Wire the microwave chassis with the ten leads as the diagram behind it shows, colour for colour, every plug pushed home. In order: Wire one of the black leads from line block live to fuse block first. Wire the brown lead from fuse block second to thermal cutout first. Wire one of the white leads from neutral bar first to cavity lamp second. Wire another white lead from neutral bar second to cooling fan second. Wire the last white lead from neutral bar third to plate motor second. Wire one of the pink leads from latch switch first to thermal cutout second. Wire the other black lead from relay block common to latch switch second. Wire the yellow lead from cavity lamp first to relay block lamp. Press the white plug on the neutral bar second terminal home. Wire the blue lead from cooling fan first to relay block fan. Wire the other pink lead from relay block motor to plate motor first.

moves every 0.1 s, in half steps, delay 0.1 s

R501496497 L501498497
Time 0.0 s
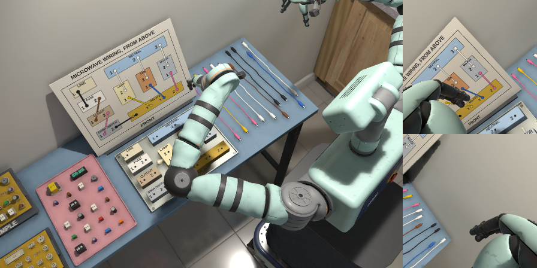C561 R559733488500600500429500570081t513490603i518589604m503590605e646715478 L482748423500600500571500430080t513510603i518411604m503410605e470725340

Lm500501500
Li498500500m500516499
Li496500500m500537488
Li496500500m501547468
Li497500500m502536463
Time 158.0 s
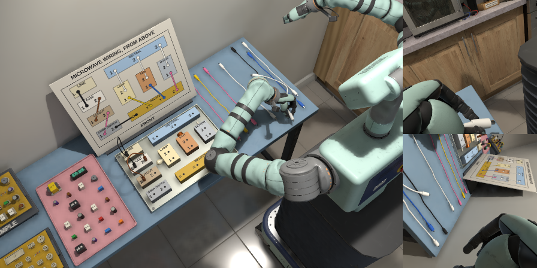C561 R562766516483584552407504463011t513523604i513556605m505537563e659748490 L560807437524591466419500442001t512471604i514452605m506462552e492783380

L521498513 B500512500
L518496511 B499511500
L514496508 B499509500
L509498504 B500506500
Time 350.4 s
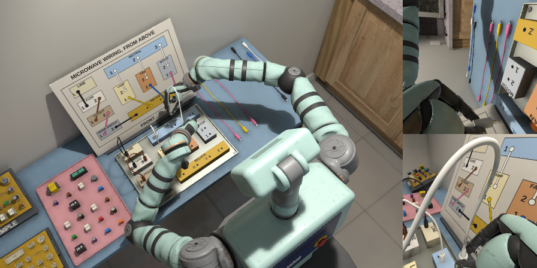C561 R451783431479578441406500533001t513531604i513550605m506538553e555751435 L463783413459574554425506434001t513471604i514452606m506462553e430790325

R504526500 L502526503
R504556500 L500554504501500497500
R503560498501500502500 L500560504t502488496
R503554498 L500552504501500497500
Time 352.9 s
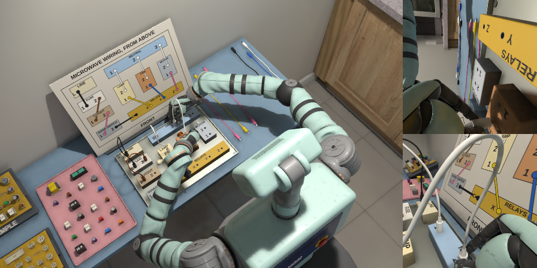C561 R452804432478578441406499533000t513531604i513550604m506538553e554764432 L463803414461574555425509434001t512470604i514451606m506462553e435800315

R501504497500500500500t501512496i502487496 L497504499t504486495i502514494
R501506497t501518493i503481493 L497506499t505481492i503520491
R502508499i504481492 L497508499t505480492
R502510499t501519492i502480491 L496510500i504521491
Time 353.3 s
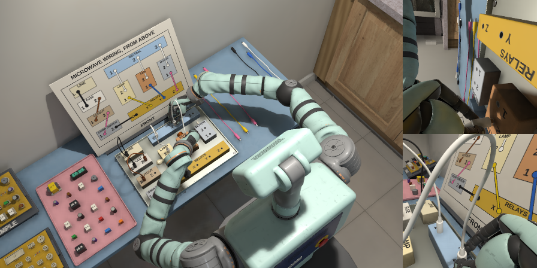C561 R452804432478578441406498533000t514531604i518549605m506538553e554764432 L463804414461574555425509434000t513470604i514451605m506462553e435800315

Lt505480492
hold
hold
hold
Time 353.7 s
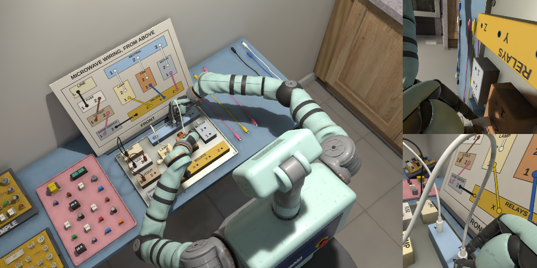C561 R452804432478578441406498533000t514531604i513549605m506538553e554765432 L463804414461574555425510434000t513469604i513451606m506462553e435801315

hold
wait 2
R503510498 L500506500
R503512498 L501506502
R502514499
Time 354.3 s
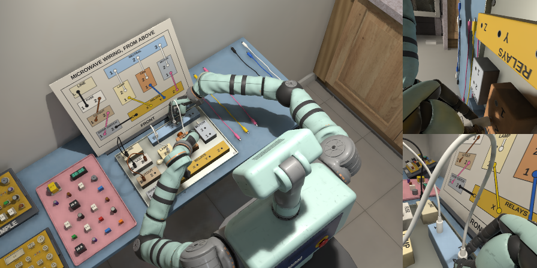C561 R452804432478578441406498533000t514531604i513549605m506538553e554765432 L463804414461574555425510434000t513469604i513451606m506462553e435801315

R502516499 L499506503
hold
hold
Rt499519492
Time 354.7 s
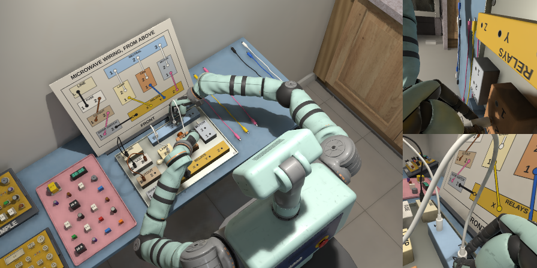C561 R452805432478578441406498533000t515531604i513549605m506538553e554765432 L463804414461574555425509434000t512469604i513451606m506462553e435801315

hold
hold
L500508500
Rt498519492 L500512500
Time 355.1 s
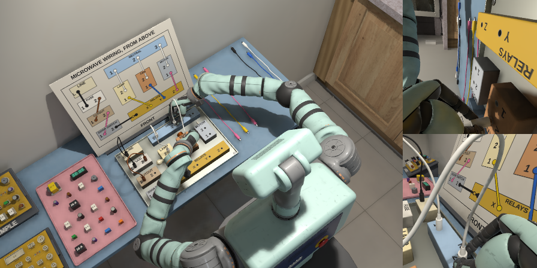C561 R452805432478578441406498533000t515531604i513549605m506538553e554765432 L463804414461574555425509434000t512469604i513451606m506462553e435801315

L500514500e510508497
L500514500
hold
hold
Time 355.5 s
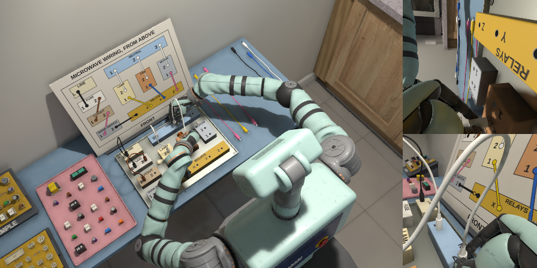C561 R452805432478578441406498533000t515531604i513549605m506538553e554765432 L463805415461574555425510434000t511468603i513451606m506462553e436801315

hold
L499512498t508480491i505524489
Rt498518493 L499514498i505524488
L499510498t504480491i505524488
hold
